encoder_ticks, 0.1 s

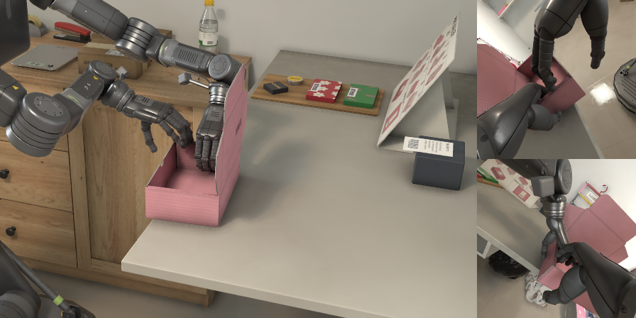R joints 60 5 -96 101 2 -91 95, 431 103 909, 35 5 -94, 93 8 35, 74, tips 15 4 125, 21 97 125, 4 89 125, -12 90 122, -27 91 109. L joints 50 27 -48 66 84 -75 -67, 514 131 861, 0 -2 -100, -3 100 -2, 8, tips 15 -47 122, 21 -71 125, 5 -70 123, -12 -70 120, -27 -70 109. Torso joints 362. Base. Camera 997 -1363 1680, -23 86 -46, 96 28 4
2734,2103,953,3194,2067,1015,3125,74,15,4,125,21,97,125,4,89,125,-12,90,122,-27,91,109,2613,2350,1497,2803,3002,1195,1287,8,15,-47,122,21,-71,125,5,-70,123,-12,-70,120,-27,-70,109,362,0,0,2048

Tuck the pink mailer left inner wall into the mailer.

2729,2103,957,3177,2100,1026,3113,59,15,4,124,20,70,125,4,89,125,-12,89,122,-27,91,109,2615,2349,1497,2804,3003,1193,1288,14,16,-39,122,21,-77,125,5,-76,124,-12,-75,121,-27,-76,109,362,0,0,2048
